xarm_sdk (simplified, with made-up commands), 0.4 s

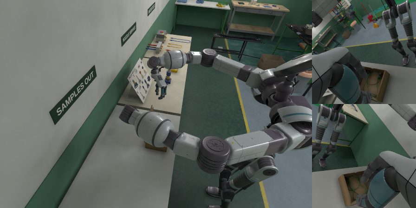R 749 -190 296, 7 11 -99, -68 73 4, 33, tips 22 32 153, 30 85 154, 6 86 155. L 753 190 293, 6 -11 -99, 68 73 -4, 36, tips 21 -29 153, 30 -86 155, 6 -86 154. Base. Camera 603 927 1166, 11 -75 -65, -98 -19 6
right.set_servo_cartesian([749.3, -190.3, 295.8, 177.8, 7.3, -137.3])
right.set_gripper_position(235)
right.move_thumb(21.6, 32.0, 152.6)
right.move_index(29.6, 84.8, 154.3)
right.move_middle(5.7, 85.6, 154.5)
left.set_servo_cartesian([752.6, 189.6, 293.1, -177.4, 6.7, 137.5])
left.set_gripper_position(260)
left.move_thumb(21.5, -29.2, 153.1)
left.move_index(29.7, -85.8, 154.6)
left.move_middle(5.7, -86.2, 154.3)
base.move(0.0, 0.0, 0.0)

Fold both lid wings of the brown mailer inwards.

right.set_servo_cartesian([767.1, -171.4, 278.6, 178.3, 13.5, -120.9])
right.set_gripper_position(257)
right.move_thumb(21.7, 30.3, 153.0)
right.move_index(29.6, 86.3, 154.6)
right.move_middle(5.7, 86.4, 154.0)
left.set_servo_cartesian([769.9, 170.2, 276.2, -177.8, 13.5, 121.1])
left.set_gripper_position(255)
left.move_thumb(21.7, -30.0, 153.1)
left.move_index(29.7, -85.4, 154.7)
left.move_middle(5.5, -86.1, 154.4)
base.move(0.0, -0.1, 0.0)
